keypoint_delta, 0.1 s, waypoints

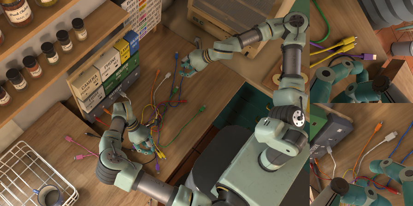R 145 1144 758, -63 76 16, 74 64 -19, 32, tips 0 28 102, 19 11 146, -19 11 147. L 16 1262 403, 49 76 -42, 58 -65 -50, 12, tips 0 -28 102, 7 -2 145, -6 -2 145. Base. Camera 1333, 2 89 45, 100 -2 0

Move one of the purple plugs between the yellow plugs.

R500500500503502501496497502t500500500i500499500m500499500 L511515500468505475480499477t500501498i497500499m502499499 B500500500
